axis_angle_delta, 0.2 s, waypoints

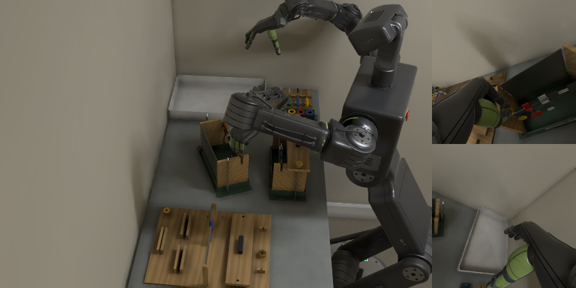R 470 -249 329, 0 0 -100, 100 1 0, 96, tips 15 -12 123, 21 106 124, 4 106 125, -13 107 122, -28 104 102. L 416 113 155, 6 7 -100, -67 -74 -9, 0, tips 16 -39 124, 17 -52 126, 7 -44 69, -10 -42 60, -22 -40 55. Base. Camera -61 1376 1390, 30 -68 -67, -92 -40 -1

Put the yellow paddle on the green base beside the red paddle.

right position: 0.0 0.0 0.0
left position: 0.0 -0.1 -0.8; rotation: 0.95 -0.07 -0.30 0.7; thumb: 0.1 -0.5 -0.1; index: 0.0 0.4 -0.2; middle: 0.0 0.0 0.0; ring: 0.0 0.0 0.0; little: 0.0 0.0 0.0
base: 0.0 0.0 0.0
